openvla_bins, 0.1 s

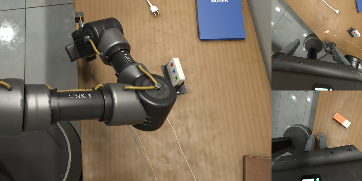R -168 -128 1266, -19 1 98, 88 -44 17, 17. L -168 -411 1037, 3 42 91, 66 68 -33, 110. Camera 1130, -3 -42 -91

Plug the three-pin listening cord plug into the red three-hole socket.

129 130 131 137 123 129 39 128 128 128 128 128 128 255
